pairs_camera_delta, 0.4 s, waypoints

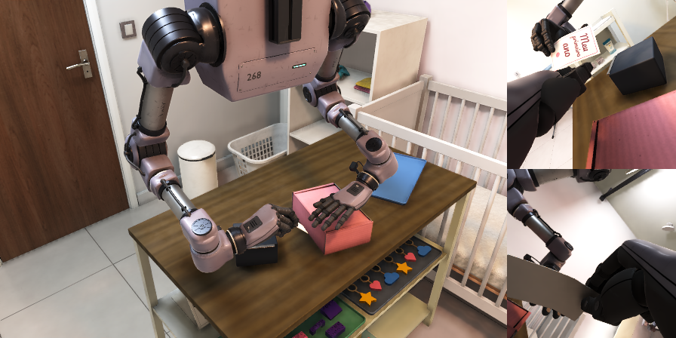R 92 138 1034, 80 23 55, 43 -86 -28, 0, tips 15 43 123, 21 55 125, 5 54 124, -12 42 56, -28 40 51. L 234 157 1194, -24 91 35, 76 -5 65, 29, tips 55 -104 74, 30 -143 97, 5 -153 102, -20 -145 98, -44 -122 85. Base. Camera 1656, -3 -85 -52

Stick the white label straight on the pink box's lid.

R: position x=+0 y=+0 z=-1 grip=+1 thumb thumb_x=+1 thumb_y=+6 thumb_z=-3 index index_x=-1 index_y=-6 index_z=-2 middle middle_x=+0 middle_y=-3 middle_z=-1 ring ring_x=+0 ring_y=-1 ring_z=+0 little little_x=+0 little_y=+0 little_z=+0 | L: position x=+0 y=+0 z=-1 grip=+1 thumb thumb_x=+0 thumb_y=+0 thumb_z=+0 index index_x=+0 index_y=+0 index_z=+0 ring ring_x=+0 ring_y=+1 ring_z=+0 little little_x=-1 little_y=+0 little_z=+0 | base forward=+11 left=+0 turn_left=+9.1
